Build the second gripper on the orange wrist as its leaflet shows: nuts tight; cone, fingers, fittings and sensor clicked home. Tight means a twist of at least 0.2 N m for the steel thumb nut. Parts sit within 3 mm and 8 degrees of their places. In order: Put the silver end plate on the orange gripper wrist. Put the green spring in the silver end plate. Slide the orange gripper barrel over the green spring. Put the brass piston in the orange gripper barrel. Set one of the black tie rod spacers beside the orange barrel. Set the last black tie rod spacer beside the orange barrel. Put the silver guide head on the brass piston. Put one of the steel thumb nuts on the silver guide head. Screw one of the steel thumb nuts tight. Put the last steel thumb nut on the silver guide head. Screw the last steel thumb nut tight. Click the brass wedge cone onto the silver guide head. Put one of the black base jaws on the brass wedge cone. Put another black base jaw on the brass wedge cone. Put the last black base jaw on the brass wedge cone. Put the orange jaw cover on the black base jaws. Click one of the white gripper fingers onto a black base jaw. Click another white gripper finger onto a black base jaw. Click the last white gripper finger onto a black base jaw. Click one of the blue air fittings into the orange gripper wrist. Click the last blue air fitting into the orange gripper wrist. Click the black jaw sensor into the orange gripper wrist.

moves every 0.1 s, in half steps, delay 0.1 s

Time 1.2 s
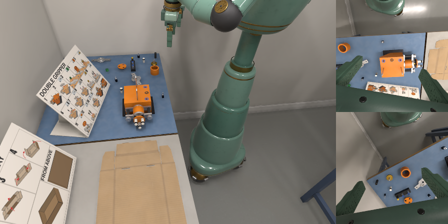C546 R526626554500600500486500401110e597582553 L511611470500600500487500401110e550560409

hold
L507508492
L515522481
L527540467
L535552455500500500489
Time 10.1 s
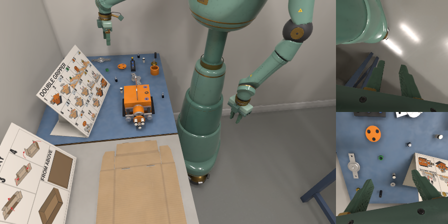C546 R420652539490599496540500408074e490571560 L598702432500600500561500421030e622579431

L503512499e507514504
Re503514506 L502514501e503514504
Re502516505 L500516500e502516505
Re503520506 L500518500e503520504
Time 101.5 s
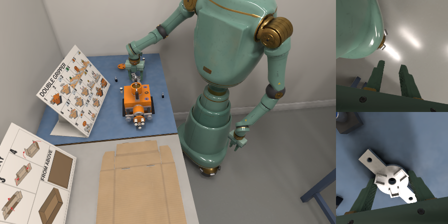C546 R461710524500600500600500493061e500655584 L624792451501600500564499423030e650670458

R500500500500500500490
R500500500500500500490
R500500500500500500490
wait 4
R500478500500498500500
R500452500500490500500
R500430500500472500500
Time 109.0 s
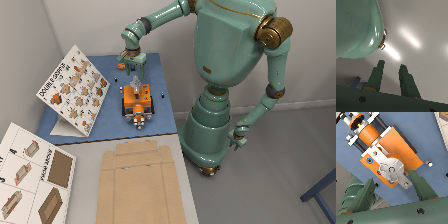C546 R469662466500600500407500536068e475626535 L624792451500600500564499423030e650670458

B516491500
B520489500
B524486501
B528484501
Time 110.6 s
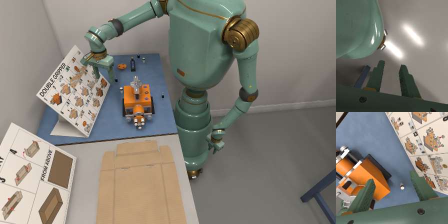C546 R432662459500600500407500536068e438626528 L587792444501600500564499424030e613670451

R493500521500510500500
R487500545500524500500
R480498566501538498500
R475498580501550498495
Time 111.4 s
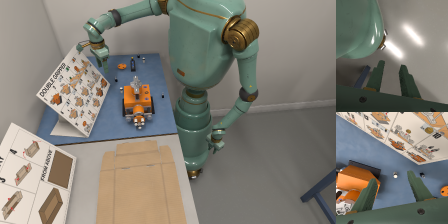C546 R425662483501600501440500580058e433622550 L587792444500600500565499424030e613670451

R477498572502564496500
R478498570502562496495
R479500568502562496500e511486563
R479500568501562498495
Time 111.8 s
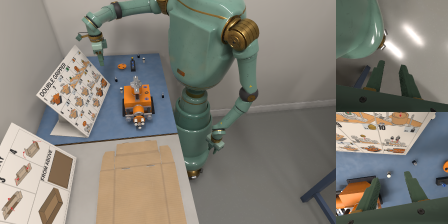C546 R420661498504600500484500599047e434617567 L587792444501600500564499424030e613670451

R478500566499562497500
R476498566499562497500
R470498563499562497500
R466498559499562497500
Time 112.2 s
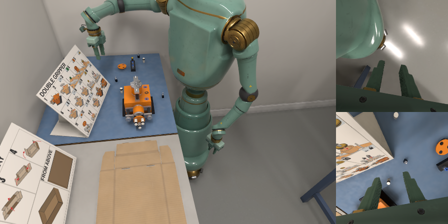C546 R415661513505600498531501595042e437613580 L587792444500600500564499424030e613670451

R458500557499562497500
R449500552499562497500
R438498544499562497500
R429498534498562499500
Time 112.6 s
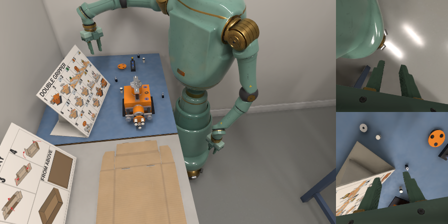C546 R405662525505600494571500570042e441609588 L587792444500600500564499424030e613670451

R419498520497562501500
R409502508497562501500
R400512500498556499500
R399528498498546499500
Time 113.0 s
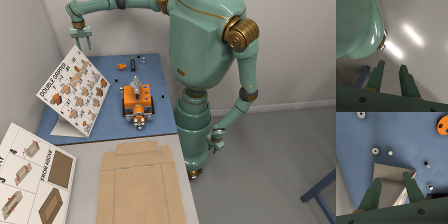C546 R386662529503600490595500531042e439610584 L587792444501600500564499424030e613670451

R433562498499526502500
R471592498
R494598499
R498588499501500503500
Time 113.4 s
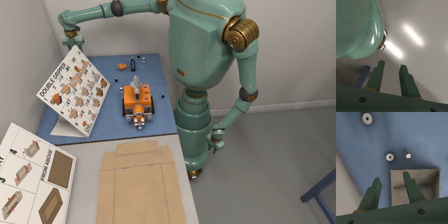C546 R374677529502599490599500514042e435616572 L587792444501600500564499424030e613670451

R501574498
R502560496
R501544498
R501532498
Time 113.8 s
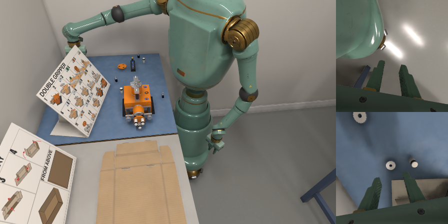C546 R374692529501599490599500514042e436623568 L587792444501600500564499424030e613670451

R501516498
hold
R502500501
hold
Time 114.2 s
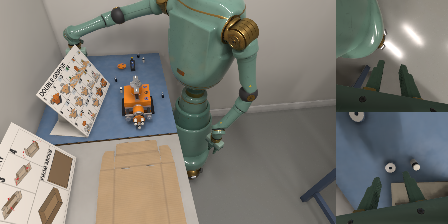C546 R374695528501599490599501514042e436625567 L587792444501600500564499424030e613670451

R500504500
R496522498
R496542495498500499500
R497550496
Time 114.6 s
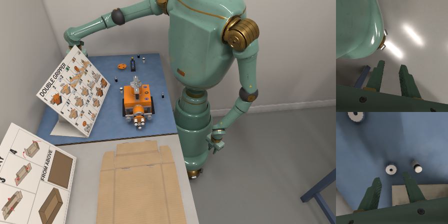C546 R374698528501599490599500514042e436625565 L587792444501600500564499424030e613670451

R498546499
R500534500
R501524498
R500514500
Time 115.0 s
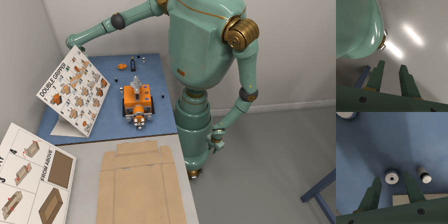C546 R374707528502599489599500514042e437629559 L587792444501600500564499424030e613670451

R500506500
hold
R500500500
hold
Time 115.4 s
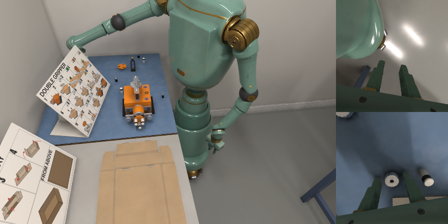C546 R374709528501599489599500514042e437630557 L587792444501600500564499424030e613670451

R500498500500500500460
R500498500500500500460
R500500500500500500474
hold
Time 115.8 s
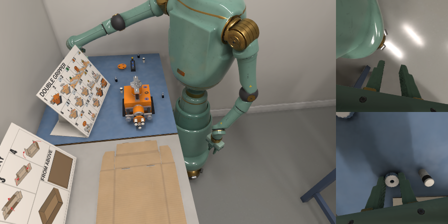C546 R374709528501599489599500514025e437630557 L587792444501600500564499424030e613670451

hold
hold
R502478501500498500500
R502452501500496500500
R501428503500490500500
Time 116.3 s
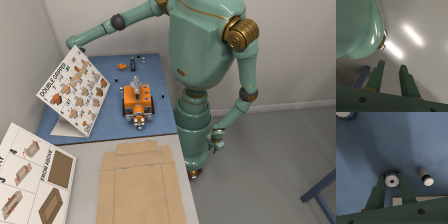C546 R374708528501599489599500515025e437630559 L587792444501600500564499424030e613670451

R502412501500482500500
R502394501501472498500e490454531
R502380501499464497500e488450523
R504370500499458497500e490448519
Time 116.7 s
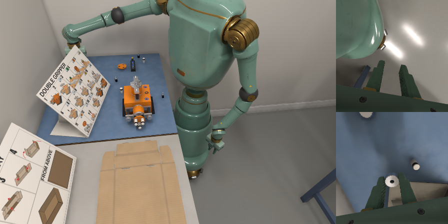C546 R374689528502599490596501528025e436622567 L587792444501600500565499424030e613670451

R513370500501456498500
R538382500500452500500
R569404499500450500500
R600444492501448498500
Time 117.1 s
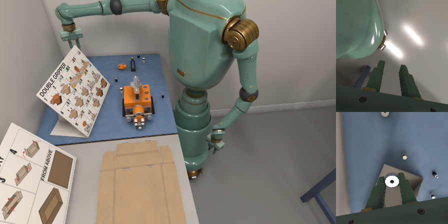C546 R377662528505599491582501557025e434612573 L587792444501600500564499424030e613670451

R619480485502446496500
R625502470502444496500
R624508456500444496500
R620508442500444496500
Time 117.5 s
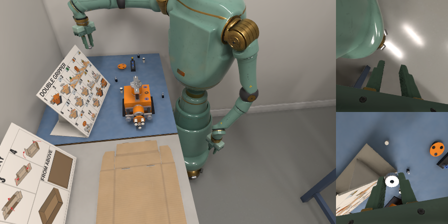C546 R401655524507600495554501584025e439609585 L587792444501600500564499424030e613670451

R614508432499446497500
R611508426501448498500
R608508422501448498500
R605506420499450497500
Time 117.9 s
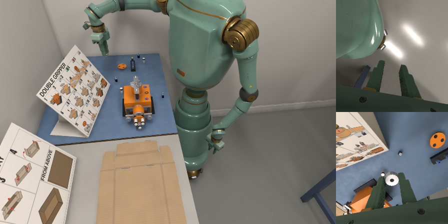C546 R426657510510600499516500599025e437612581 L587792444501600500564499424030e613670451

R604506422498454499500
R598506428500460500500
R589506432500464500500
R578506440499470497500
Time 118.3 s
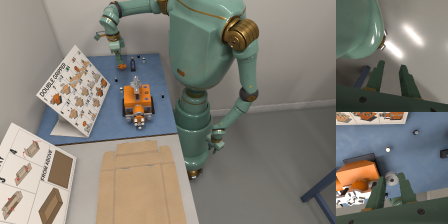C546 R448659494509600502482499598025e433617563 L587792444501600500564499424030e613670451

R568508450499476497500
R556510460498482499500
R545512467498488499500
R531516476500494500500
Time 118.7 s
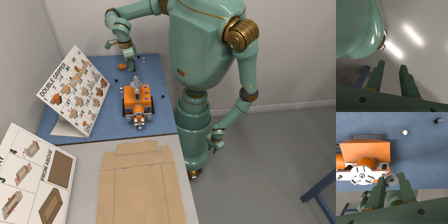C546 R463661483509599504463500593025e432620547 L587792444501600500564499424030e613670451

R519518485500498500500
R510510494
hold
hold
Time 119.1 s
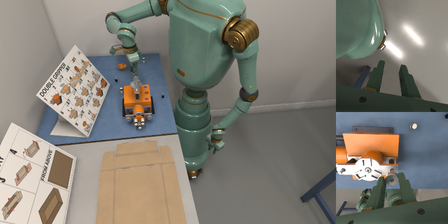C546 R467664479510599504461500592025e434622542 L587792444501600500564499424030e613670451

hold
R499500502
R500504504501500498500
R501508503
R501510503e507516504
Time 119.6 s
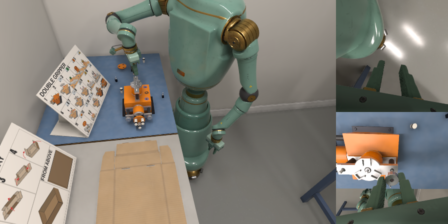C546 R468664479510599505461500592025e434623542 L587792444501600500564499424030e613670451

R500510500
R500510500
R500510500
R502510501
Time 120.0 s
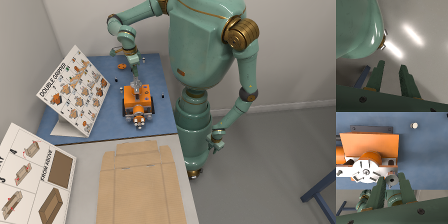C546 R467667479510599505461500592025e435626543 L587792444501600500564499424030e613670451

R502510501
R502510501
R502508501
R500498500500500500500
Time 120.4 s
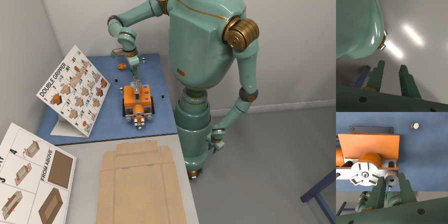C546 R467669479510599504461500592025e435627543 L587792444501600500564499424030e613670451

R502498501
hold
hold
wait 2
R502498501498546499500
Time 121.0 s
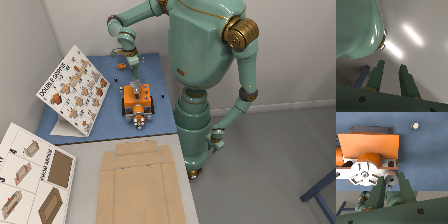C546 R467669479510599504461500592025e435627543 L587792444501600500564499424030e613670451

R502500501498594499500
R502500501499612497500e495488522
R501498498501612498500
R501498498501612498500
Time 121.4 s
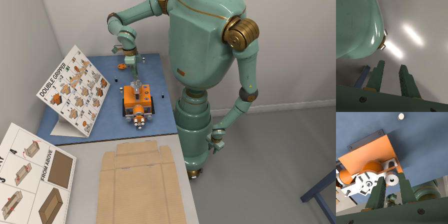C546 R467669479511599498515501599025e434625547 L587792444501600500564499424030e613670451

R500498500500614500500e495488513
R498498499501612498500
R498498499499612497500
R498498499498610499500
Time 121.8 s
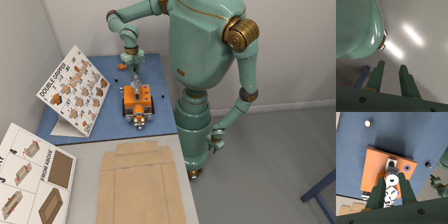C546 R467669479506599490584500554025e433622549 L587792444501600500564499424030e613670451

R498498499500612500500
R498498499500612500500e495482484
R497498501498612499500
R497498501498612499500
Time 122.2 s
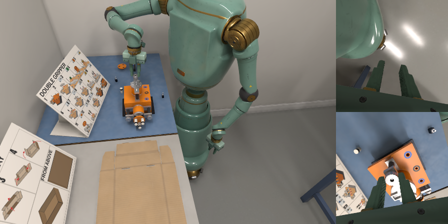C546 R467669479497599489597501474025e432617547 L588792444501600500564499424030e613670451

R497498501498612499500
R497498501498614499500
R497498501498604499500e498476474
R497498501498564499500
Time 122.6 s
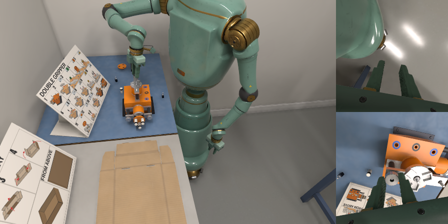C546 R467669479490599495544500410025e431611541 L587792444500600500564500424030e612670451

R497498501500524500500
hold
hold
R500500500500500500500
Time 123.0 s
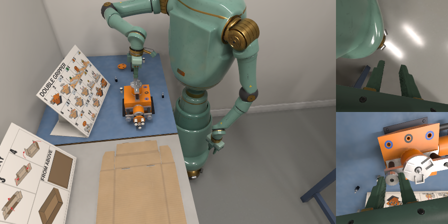C546 R467669479489599499516500401025e431609539 L587792444500600500564500424030e613670451

hold
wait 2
R500500500500500500510
R500500500500500500508
hold
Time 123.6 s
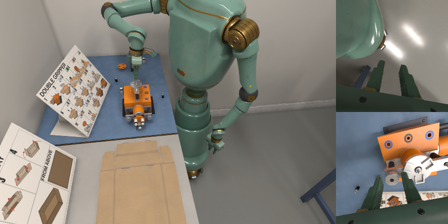C546 R467669479489599499516500401035e431609539 L587792444501600500564499424030e612670451

R499498502500498491500
R497498501502494479500
R497500501503462481500
R500500500502420492500
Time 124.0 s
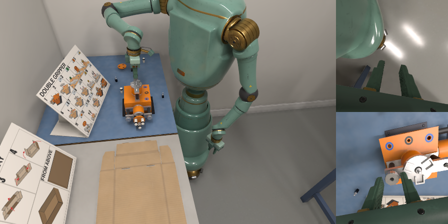C546 R467669479498600499522500402033e431610541 L587792444501600500564499424030e612670451

R502500501500398500500
R502500501501392503500e506526501
R500500500502390501500
R500500500500392500500
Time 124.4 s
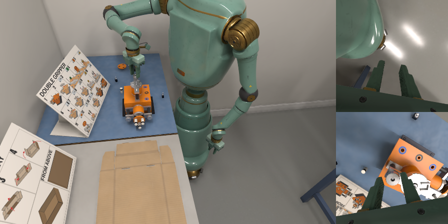C546 R467669479500600500583500444033e431615543 L588792444501600500564499424030e612670451

R500500500500392500500
R500498500501394503500e507524499
R500498500501392503500
R500500500500392500500
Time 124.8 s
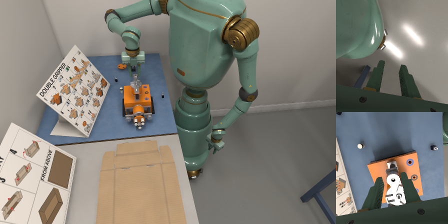C546 R467669479500600500598500522033e433619543 L587792444501600500564499424030e612670451

R500500500500392500500e509526500
R500500500500392500500
R502500501502392501500
R502500501501392503500e510526499
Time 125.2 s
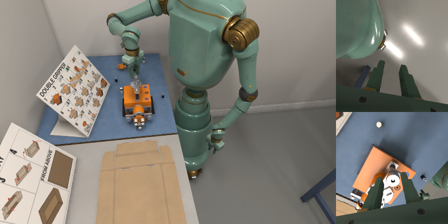C546 R467669479501600500550499586033e435625543 L587792444501600500564499424030e612670451

R500500500499394502500
R499500502500392500500e513530500
R499500502500390500500
R500500500500392500500
